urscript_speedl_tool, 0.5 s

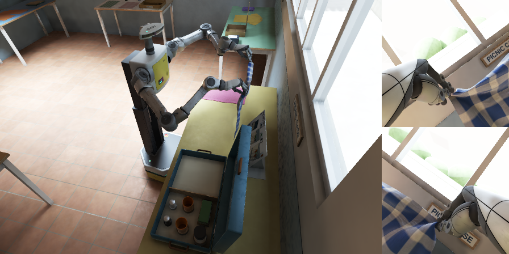R 291 830 1105, 64 77 0, 77 -64 0, 0, tips 17 42 135, 26 54 136, 6 53 136, -11 52 132. L 396 830 1504, 56 77 -32, -67 64 38, 0, tips 20 -57 131, 29 -61 138, 5 -42 129, -11 -51 132. Base. Camera 1326, -3 71 70, 100 5 0

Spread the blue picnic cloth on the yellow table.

speedl(in_tool([0.001, 0.000, 0.000, 0.00, 0.00, 0.00]), a=5) # right
rq_move(255) # right
set_thumb([0.000, 0.000, 0.000]) # right
set_index([0.000, 0.000, 0.000]) # right
set_middle([0.000, 0.000, 0.000]) # right
set_ring([0.000, 0.000, 0.000]) # right
speedl(in_tool([-0.001, 0.000, 0.001, 0.00, 0.00, 0.00]), a=5) # left
rq_move(255) # left
set_thumb([0.000, 0.000, 0.000]) # left
set_index([0.000, 0.000, 0.000]) # left
set_middle([0.000, 0.000, 0.000]) # left
set_ring([0.000, 0.000, 0.000]) # left
set_base([0.000, 0.000, 0.000])
